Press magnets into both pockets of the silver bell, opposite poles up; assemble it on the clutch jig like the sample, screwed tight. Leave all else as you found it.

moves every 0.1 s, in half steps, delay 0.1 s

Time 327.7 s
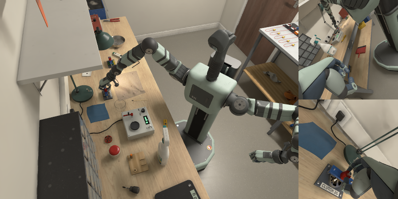C551 R431760479500600500400500493006t512527590i516552592m506538553r491536547e507664479 L650746347500600500594500465006t514474590i515447592m505464563r491466556e703700389

R502500502500510500500
R502500500500510500500
R502500500500510500500
R502500500500508500500
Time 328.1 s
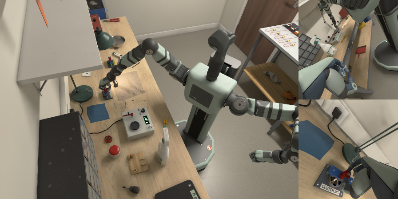C551 R431760479500600500400500500006t512527590i516552592m506538552r491537547e508664477 L650745347500600500594500465006t514474590i515447592m505464563r491466556e703700389

R502500500500508500500
R502500500500510500500
R502500500500510500500
R502500500500510500500
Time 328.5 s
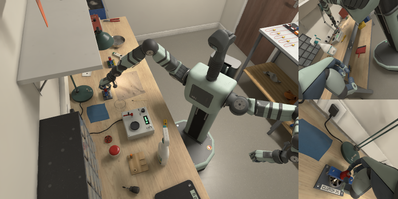C551 R431760479500600500400500506006t512527590i516552592m506538552r491537547e508664476 L650745347500600500594500465006t514474590i515447592m505464563r491466556e703700389

R502500500500510500500
R502500500500512500500
R502500500500520500500t508521487i504480486
R502500500500522500500
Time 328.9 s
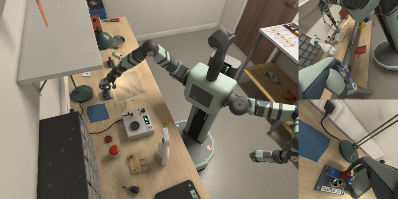C551 R431760479500600500401500515006t512527590i516552592m506538552r491537547e508665474 L650745347500600500594500465006t514474590i515447592m505464563r491466556e703700389

R502500500500514500500
R502500500500506500500
R502500502500498500500
hold
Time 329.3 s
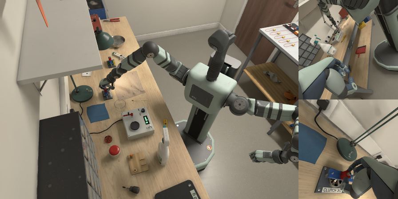C551 R431760479501600500403501523006t512527590i515552592m506538552r491537547e508665471 L650746347500600500594500465006t514474590i515447592m505464563r491466556e703700389

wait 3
Rt507518490i504483490
Rt508515498i501488500m499498508
Rt505494512i499510513m499502528r500499502
Rt502474515i501528514m499528548r500498505
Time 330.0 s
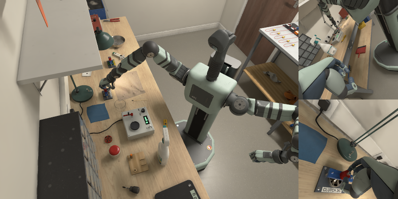C551 R431760479500600500402500521004t513527592i514552594m505536557r491536547e508665472 L650745347500600500594500465006t514474590i515447592m505464563r491466556e703700389

R500506500t499465510i505536508m499549544r500499506
Rt498472503i504526500m500549525r500499505
Rt498484498i505511498m502533507r500499504
Rt499493498i503504499m501514500r500499503
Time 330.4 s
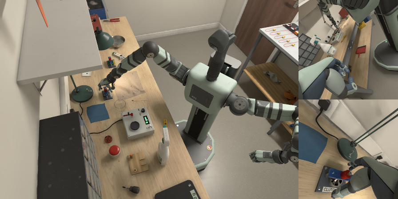C551 R431761479501600500402501522077t514495605i518587605m504581606r491535553e508665472 L650746347500600500594500465006t514474590i515447592m505464563r491466556e703700389

hold
hold
R500462502
R500430498500496502500t500505501i500498500m500498499
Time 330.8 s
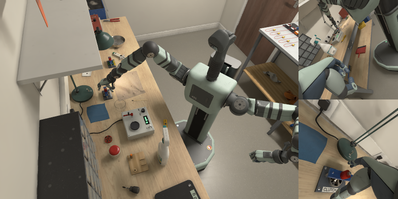C551 R431760479501600500402501522081t513490603i520589604m505590606r491534556e508665472 L650746347500600500594500465006t514474590i515447592m505464563r491466556e703700389

R511430479500490502500t500509501i500495501m500495499
R519446460500484500500t500512501i500492501m500492500
R524464434500474500500t500512500i500492500m500490500
R530480415500468500500t500511500i500494499m500489500
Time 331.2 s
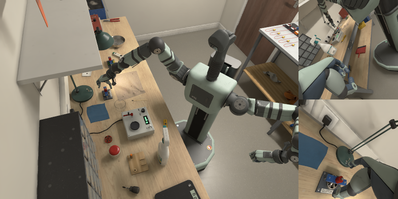C551 R434746472500600500401500512069t513500605i520580607m505583605r491534556e517658472 L651745347500600500594500465006t514474590i515447592m505464563r491466556e703700389

R534488405500464500500t500511500m500489500
R536490404500462500500t500511500i500496499m500489500
R538490406500460500500t500512500i500493499m500489500
R540494406498458498500t500510500i500490500m500488500
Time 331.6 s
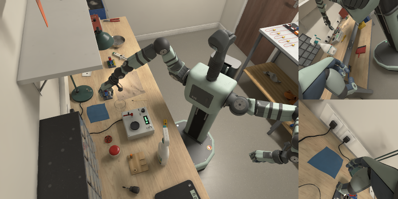C551 R441743451499600500401499484046t513513605i520574606m505570605r491534556e523656467 L650746347500600500594500465006t514474590i515447592m505464563r491466556e703700389

R540498406498456498500t500503500i500489500m500489500
R538498406500454500500t500503500i500489500m500495500
R538498406500452500500t500502500i500495500m500496500
R540500406498452498500i500495500
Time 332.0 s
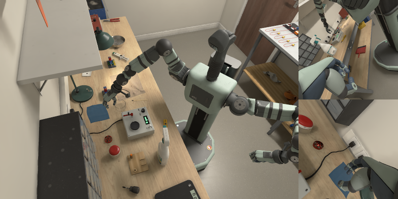C551 R449742430499600500412500452027t513520605i520561606m505559605r491534556e526655464 L650746347500600500594500465006t514474590i515447592m505464563r491466556e703700389

R539500408498454498500t500506498i500497499m500496499r500500499
R539500408498454500500t500501500i500498500m500499500r501500500
R541504408498458500500i500499500r501500500
R545508411500464500500r500500501
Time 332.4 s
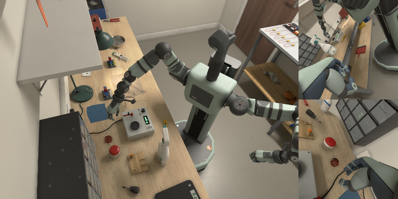C551 R458742408500600500435500424021t513523604i520558605m505556605r492534555e525658460 L650746347500600500594500465006t514474590i515447592m505464563r491466556e703700389

R547510411500468500500m500501500
R547512411498472500500r499500500
R549514413498474500500
R549516413500474498500
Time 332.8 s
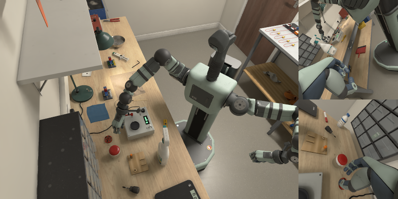C551 R467744390500600500452500412023t513522605i520557605m505557605r492534556e525662452 L650746347500600500594500465006t514474590i515447592m505464563r491466556e703700389

R549516413500474498500
R547520415498476500500
R542532420498482500500
R535540430498488500500
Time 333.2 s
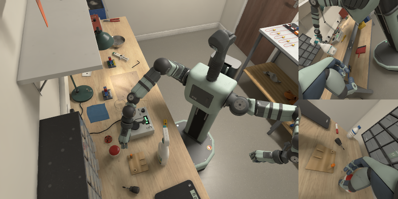C551 R478749368500600500472500404023t513522605i520557605m505557605r491534556e524669442 L650746347500600500594500465006t514474590i515447592m505464563r491466556e703700389

R521528460
R505508491498498500500
hold
hold
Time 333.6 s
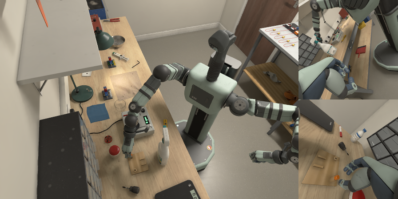C551 R482754360501600500476500403023t513522605i520557605m505557605r491534556e524675436 L650746347500600500594500465006t514474590i515447592m505464563r491466556e703700389

hold
hold
hold
R498498502
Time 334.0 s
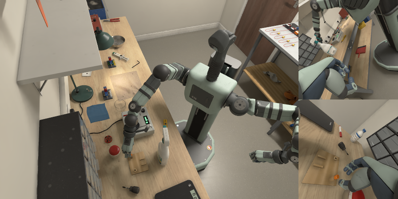C551 R482754360500600499476500403023t513522605i520557605m505557605r491534556e523675436 L650746347500600500594500465006t514474590i515447592m505464563r491466556e703700389

hold
hold
hold
R504518502502500502500
R508534503
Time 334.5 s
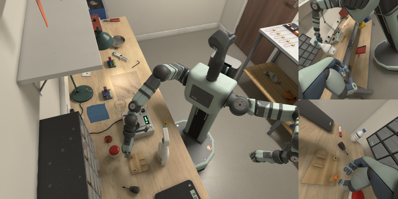C551 R482754360500600499476500403023t513522605i520557605m505557605r491534556e523675436 L650746347500600500594500465006t514474590i515447592m505464563r491466556e703700389

R506536503
R502528502
R502514504
R502504504
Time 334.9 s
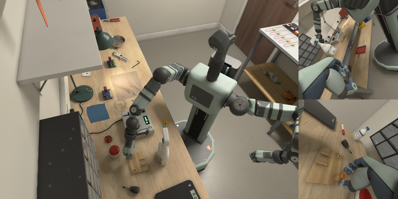C551 R483760360499600500476500403023t513522605i520557605m505557605r491534556e523678434 L651746347500600500594500465006t514474590i515447592m505464563r491466556e703700389

hold
Rt500502500i500498500m500499500
Rt500505500i500495500m500496500
Rt500505500i500495500
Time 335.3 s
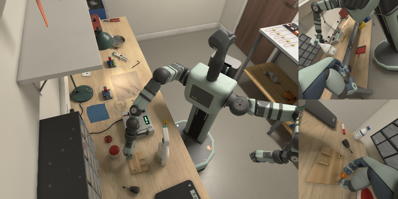C551 R483762360499600500476500403021t513523605i520556605m505557605r491534556e523678434 L650746347500600500594500465006t514474590i515447592m505464563r491466556e703700389

Rt500505500i500495500m500495500
Rt500505500i500495500m500495500
Rt500505500i500495500m500495500
Rt500505500i500494500m500495500
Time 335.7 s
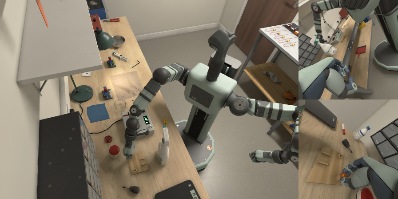C551 R483762360499600500476500403009t513529605i520550606m505551605r491534556e523678434 L650746347500600500594500465006t514474590i515447592m505464563r491466556e703700389

Rt500501500i500499500m500495500
Rm500495500
Rt500502499i500498499m500499500
Rt501508498i499494499m500499499r500500499
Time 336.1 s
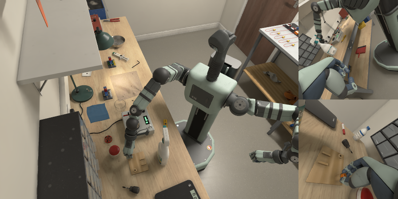C551 R483762360499600500476500403006t512529605i520549606m505546606r491534556e523678434 L650746347500600500594500465006t514474590i515447592m505464563r491466556e703700389

Rt501509498r500500497
hold
Ri499495498m500498499
Rt501507498r500500498
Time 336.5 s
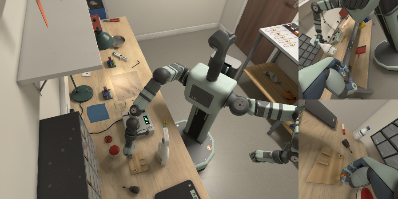C551 R483762360499600500476500403004t512531605i520548606m505547605r491534553e523678434 L650746347500600500594500465006t514474590i515447592m505464563r491466556e703700389

hold
hold
R500488502r500501498
R500476502
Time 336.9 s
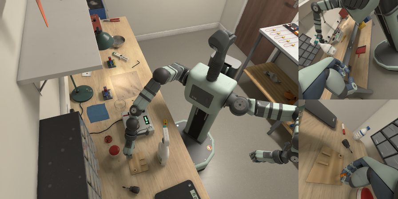C551 R483761360500600500476500403004t512531605i521548606m505547605r491534551e523678434 L650746347500600500594500465006t514474590i515447592m505464563r491466556e703700389

R500472504
R499470506t502508497m500497498
R495460511
R489448521r500500499
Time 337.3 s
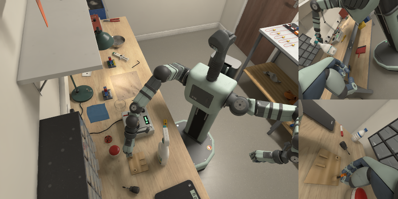C551 R483755361500600500476500403004t512531605i521548606m505547605r491535550e524676435 L650746347500600500594500465006t514474590i515447592m505464563r491466556e703700389

R481442540500506500500i499494498
R473444559500512498500
R460458578498522498500
R453476589500530500500i498494498
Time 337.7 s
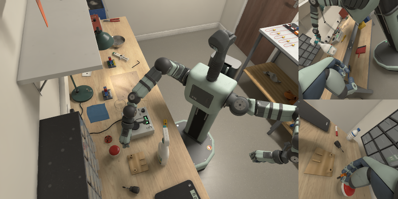C551 R478744370500600500469500405004t512531604i521548606m505546605r491535549e525668442 L651746347500600500594500465006t514474590i515447592m505464563r491466556e703700389

R448484594500534500500r500501499
R448486594500536500500e512474532
R448488594500536502500
R450488595502536502500
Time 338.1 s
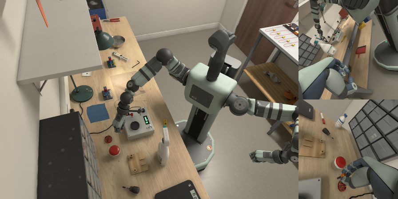C551 R467740391500600499446500416004t512531604i521548606m505546605r491536548e527661451 L650746347500600500594500465006t514474590i515447592m505464563r491466556e703700389

R452490597502534500500
R452492597500532500500
R456496599500528500500
R461500602500524500500
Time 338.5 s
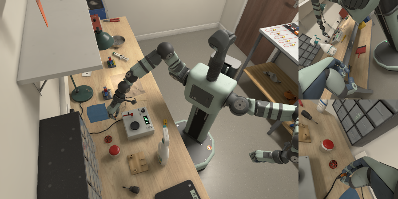C551 R457739411500600500426500433004t512531604i521548606m505546605r491536548e528657459 L650746347500600500594500465006t514474590i515447592m505464563r491466556e703700389

R463502602500524500500
R465504603500522500500
R465504603502522500500
R465504603502522500500
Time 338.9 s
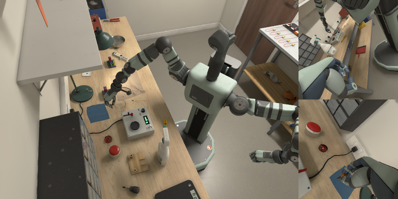C551 R450739431500600499417500445004t512531604i521548606m505546605r491536548e526655468 L650746347500600500594500465006t514474590i515447592m505464563r491466556e703700389

R465504603500522500500
R465506603500522500500
R465506603500522500500e483506520
R465504603500522500500e481508506
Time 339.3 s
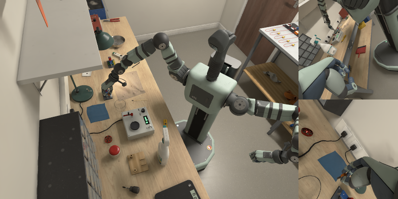C551 R442741456500600500408500461004t512531604i521548606m505546605r491536548e523654476 L650746347500600500594500465006t514474590i515447592m505464563r491466556e703700389

R466504601500522500500e478512501
R464504596500522502500e474514511
R468512583500518502500
R472520563500514500500
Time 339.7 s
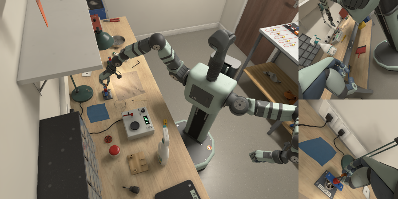C551 R434742477500600500403500477004t512531604i521548606m505546605r491536548e518657478 L650746347500600500594500465006t514474590i515447592m505464563r491466556e703700389

R480534536
R485540510502504500500
R492526501
R498508500500500500500
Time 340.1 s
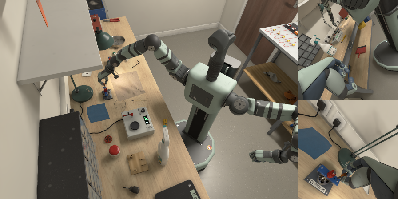C551 R430750483500600500402500483004t512531604i521548606m505546605r491536548e511661481 L650745348500600500594500465006t514474590i515447592m505464563r491466556e703700389

hold
hold
hold
hold
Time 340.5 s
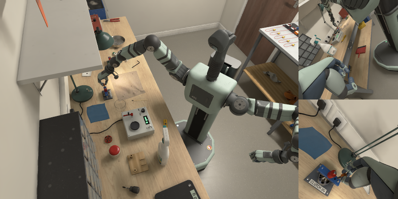C551 R429750483500600500402500482004t512531604i521548606m505546605r491536548e511662481 L650745347500600500594500465006t514474590i515447592m505464563r491466556e703700389

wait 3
R504500500
hold
hold
R500498502
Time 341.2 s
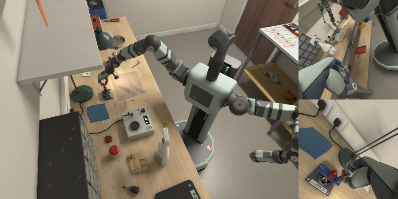C551 R430750483500600500402500482004t512531604i521548606m505546605r491536548e511661481 L650746347500600500594500465006t514474590i515447592m505464563r491466556e703700389

Rt503508498i498493498m500498500
R500504504498500502500
R501512506493500505500
R501514506493500505500
R500506504496500502500
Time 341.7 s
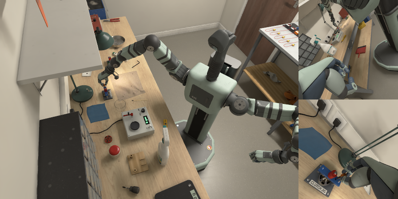C551 R430751483498600498402498482004t513530605i520548606m505546605r491536548e510662482 L650746347500600500594500465006t514474590i515447592m505464563r491466556e703700389

hold
hold
hold
R502500500
R504502500
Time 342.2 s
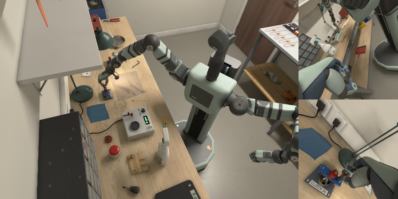C551 R429752484498600496402497483004t513530605i520548606m505546605r491536548e510662483 L650746347500600500594500465006t514474590i515447592m505464563r491466556e703700389

R504504500
R500504500
R500504502
R500504502t501508498
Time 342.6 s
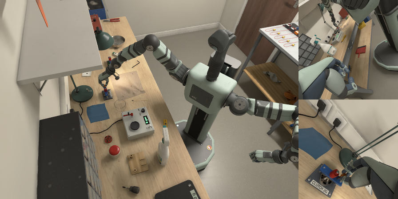C551 R430753483498600496402497482004t513530605i520548606m505546605r491536548e509662483 L650746347500600500594500465006t514474590i515447592m505464563r491466556e703700389

R502504502
R502504502
R500500502
hold
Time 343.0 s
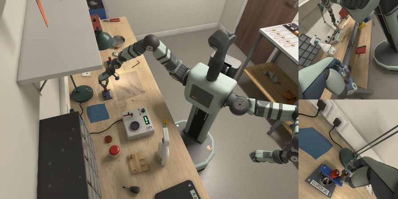C551 R430753483498600496402497483004t513530605i520548606m505546605r491536548e509663483 L650746347500600500594500465006t514474590i515447592m505464563r491466556e703700389

R500500502
hold
R502500502
hold
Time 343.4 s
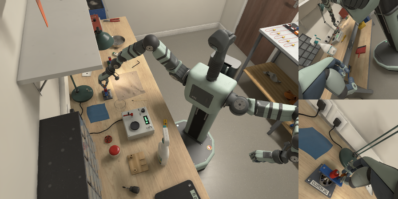C551 R430753483498600496402497483004t513530605i520548606m505546605r491536548e509663483 L650746347500600500594500465006t514474590i515447592m505464563r491466556e703700389

hold
R502496502
R502494502
hold
